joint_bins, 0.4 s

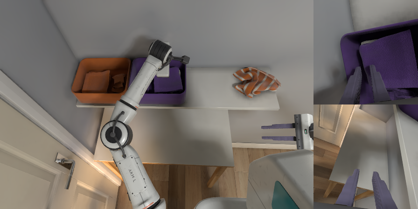R joints 111 74 -113 119 -56 44 -69, 441 -161 1060, 25 71 -66, 94 0 34, 31. L joints 112 32 -93 61 -92 81 -62, 687 264 1193, 49 0 -87, -87 1 -49, 20. Torso joints 402. Base. Camera 61 202 1923, 51 11 -86, 6 -99 -8

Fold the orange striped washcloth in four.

128 128 128 128 128 128 128 62 140 140 132 150 126 133 138 40 128 128 128 128
